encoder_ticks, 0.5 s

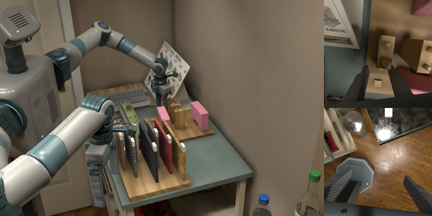R joints 109 59 -88 130 -71 98 -108, 439 -282 380, 0 0 -100, 0 -100 0, 128. L joints 83 89 -111 94 -92 61 -131, 404 674 65, 0 0 -100, 70 -72 0, 44. Torso joints 837. Base. Camera 785 -1100 1146, -18 84 -51, 98 19 -4
3287,2719,1047,3524,1243,3158,822,128,2990,3066,781,3119,997,2745,562,44,837,0,0,2048

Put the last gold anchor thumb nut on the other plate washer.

3287,2720,1047,3525,1243,3158,822,128,2953,3032,764,3094,1002,2690,576,44,837,0,0,2048
